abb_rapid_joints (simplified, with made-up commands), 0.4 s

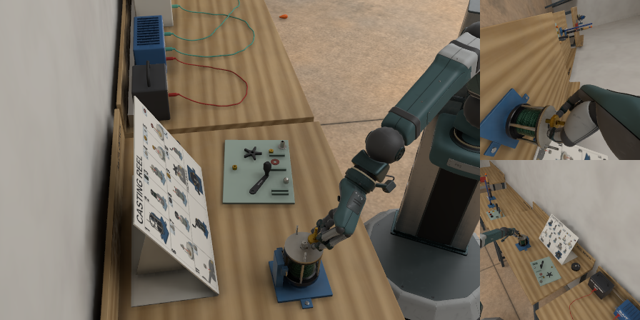R joints 25 29 84 14 -51, 694 -309 142, 17 -60 -78, 97 24 3, 13, tips 15 28 124, 15 67 125, 7 43 68. Torso joints 476. Base. Camera 1394 -198 969, -69 -28 -66, -38 92 0
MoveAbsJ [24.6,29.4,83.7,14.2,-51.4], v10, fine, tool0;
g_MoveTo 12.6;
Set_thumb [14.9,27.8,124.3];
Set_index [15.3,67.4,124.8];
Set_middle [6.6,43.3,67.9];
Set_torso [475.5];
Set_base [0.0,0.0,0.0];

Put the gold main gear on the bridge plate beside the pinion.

MoveAbsJ [24.6,29.9,84.9,12.5,-51.4], v40, fine, tool0;
g_MoveTo 0.0;
Set_thumb [15.2,30.8,123.8];
Set_index [15.6,64.4,124.1];
Set_middle [6.6,43.4,68.2];
Set_base [-0.3,0.0,0.0];
